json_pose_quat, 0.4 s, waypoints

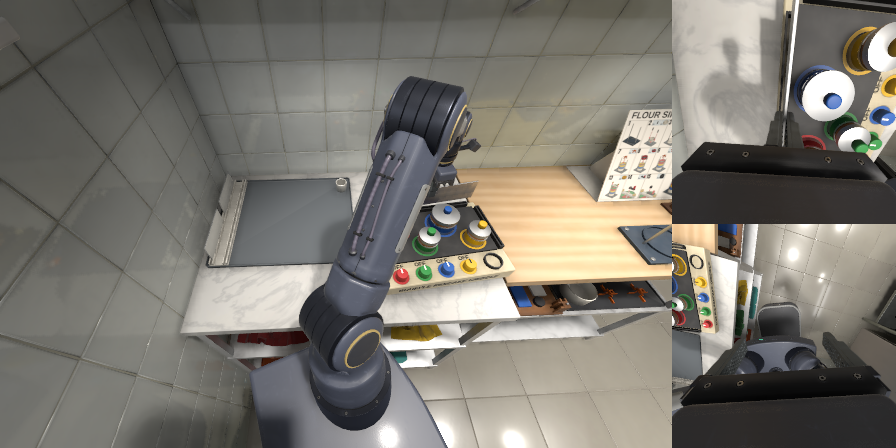R 369 -79 463, 0 0 -100, 0 -100 0, 110. L 477 495 139, 5 -2 -100, -23 -97 0, 4. Base. Head 68 52. Camera 1 71 717, 23 57 -79, 93 -37 0
{"right": {"position": [0.369, -0.079, 0.463], "rotation": [0.001, 1.000, 0.000, -0.001], "gripper": 0.110}, "left": {"position": [0.477, 0.495, 0.139], "rotation": [0.006, 0.993, -0.114, 0.028], "gripper": 0.004}, "base": [0.000, 0.000, 0.000], "head": [1.186, 0.909]}

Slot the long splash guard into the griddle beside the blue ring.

{"right": {"rotation": [0.000, 1.000, 0.000, -0.001]}, "left": {"position": [0.476, 0.495, 0.130], "rotation": [0.004, 0.993, -0.110, 0.030], "gripper": 0.000}, "base": [0.000, 0.000, -0.001], "head": [1.184, 0.908]}
